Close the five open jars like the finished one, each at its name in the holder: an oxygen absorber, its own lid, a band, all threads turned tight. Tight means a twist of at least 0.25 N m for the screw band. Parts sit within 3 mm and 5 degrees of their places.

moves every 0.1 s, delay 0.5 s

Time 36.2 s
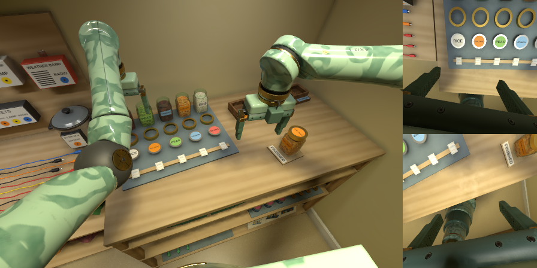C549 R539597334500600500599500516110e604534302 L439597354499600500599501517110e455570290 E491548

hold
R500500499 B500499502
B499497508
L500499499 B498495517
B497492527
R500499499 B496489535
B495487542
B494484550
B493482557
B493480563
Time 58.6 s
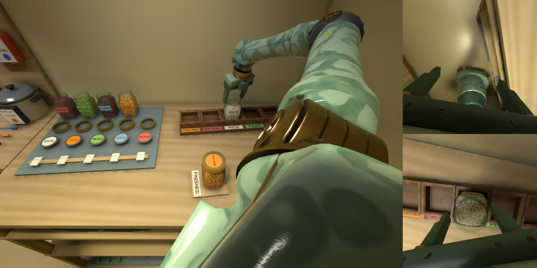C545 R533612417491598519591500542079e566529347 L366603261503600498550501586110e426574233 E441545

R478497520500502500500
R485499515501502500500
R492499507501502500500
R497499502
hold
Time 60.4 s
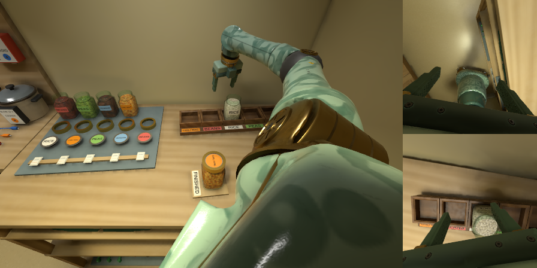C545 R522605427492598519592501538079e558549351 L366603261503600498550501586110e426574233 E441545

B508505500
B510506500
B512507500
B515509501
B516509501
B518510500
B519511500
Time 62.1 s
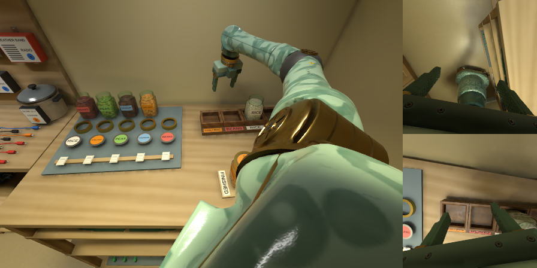C545 R522605427492598519592501538079e556549351 L366603261503600498550501586110e424574233 E441545

B530518501
B531519501
B531518500
B531518500
B530518501
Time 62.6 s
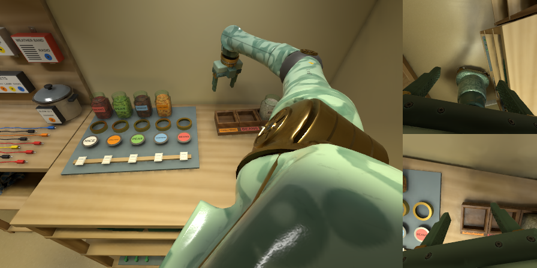C545 R522605427492598519592501538079e556549351 L366603261503600498550501586110e424574233 E441545

B530518501
B530517500
B529517500
B528517501
B527516501
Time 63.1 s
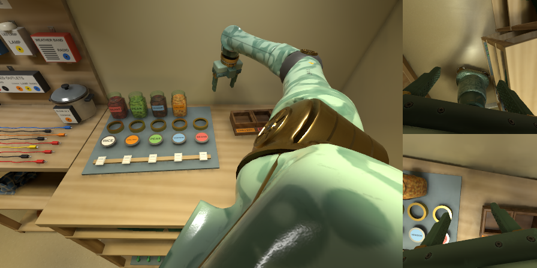C545 R522605427492598519592501538079e556549351 L366603260503600498550501586110e424574233 E441545

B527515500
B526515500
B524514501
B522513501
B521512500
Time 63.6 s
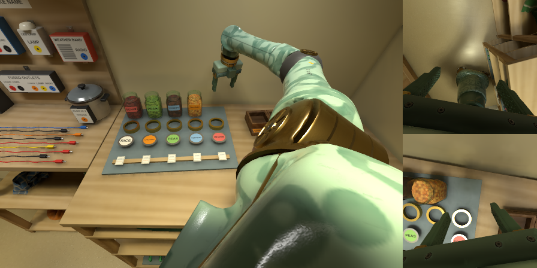C545 R522605427492598519592501538079e556549351 L366603261503600498550501586110e424574233 E441545

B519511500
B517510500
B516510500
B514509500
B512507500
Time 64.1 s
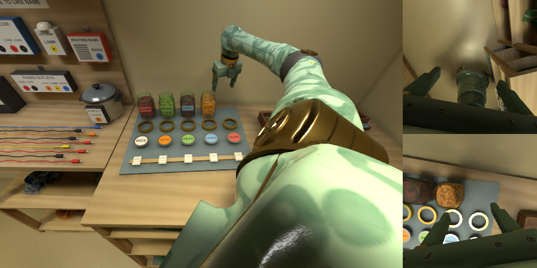C545 R522605427492598519592501538079e557549351 L366603261503600498550501586110e425574233 E441545

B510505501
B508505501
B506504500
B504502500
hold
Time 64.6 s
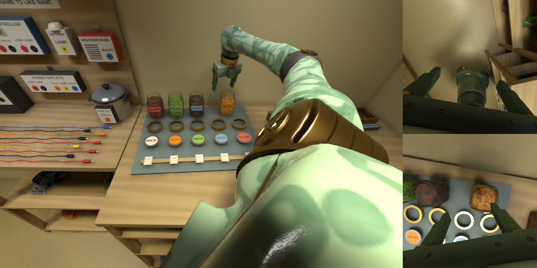C545 R522605427492598519592501538079e558549351 L366603261503600498550501586110e425574233 E441545

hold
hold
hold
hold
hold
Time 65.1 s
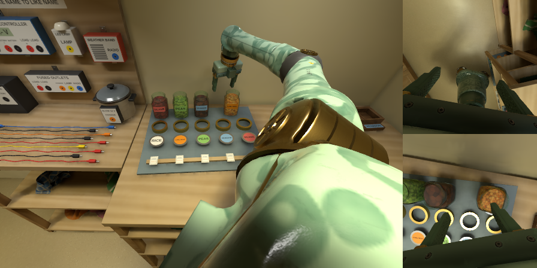C545 R522605427492598519592501538079e558549351 L366603261503600498550501586110e426574233 E441545

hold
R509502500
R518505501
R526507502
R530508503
